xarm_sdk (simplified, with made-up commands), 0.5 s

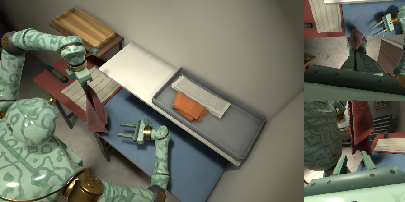R 419 -107 922, -48 87 -8, 88 48 -1, 46. L 385 41 1211, -1 1 -100, -28 -96 0, 3. Base. Camera 96 -479 1960, 45 29 -84, 60 -80 5
right.set_servo_cartesian([418.8, -106.8, 922.0, -176.0, -85.2, 114.9])
right.set_gripper_position(354)
left.set_servo_cartesian([384.9, 40.8, 1211.4, -179.9, 0.8, -16.4])
left.set_gripper_position(20)
base.move(0.0, 0.0, 0.0)

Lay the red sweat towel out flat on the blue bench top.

right.set_servo_cartesian([420.4, -101.7, 920.5, -174.7, -85.3, 113.8])
left.set_servo_cartesian([384.9, 40.2, 1211.8, -179.8, 0.7, -17.4])
left.set_gripper_position(0)
base.move(0.1, 0.0, 0.0)
